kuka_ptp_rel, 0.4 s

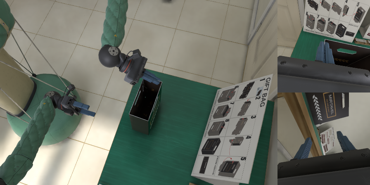R joints 52 41 -116 120 -60 -105 -160, 571 -140 826, 98 -7 17, -17 2 99, 70. L joints 70 31 -87 111 7 -76 -96, 850 -5 1015, 90 -7 -43, -8 -100 0, 1. Torso joints 740. Base. Camera 946 -470 1969, -14 38 -91, 96 27 -4

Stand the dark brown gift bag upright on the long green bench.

L: PTP_REL {A1 -0.39, A2 -0.06, A3 -0.15, A4 -0.27, A5 -0.49, A6 0.28, A7 0.33}
L: GRIP(25.8)
